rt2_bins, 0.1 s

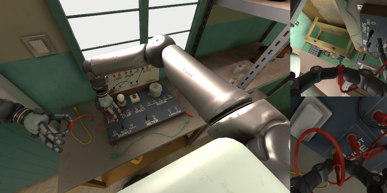R 549 27 80, -16 10 -98, -67 -74 3, 5, tips 0 -15 144, 23 78 145, 0 8 146, -23 78 145. L 436 166 217, -46 -76 -45, 88 -34 -33, 6, tips 0 15 129, 23 -78 145, 0 -8 131, -23 -78 145. Base. Head -24 49. Camera 127 -29 660, 60 -27 -76, -41 -91 0

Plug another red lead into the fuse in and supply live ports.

0 128 128 126 128 128 128 255 128 128 128 128 128 128 128 128 128 128 128 128 128 128 128 128 128 128 255 128 128 128 128 128 128 128 128 128 128 128 128 128 128 128 128 128
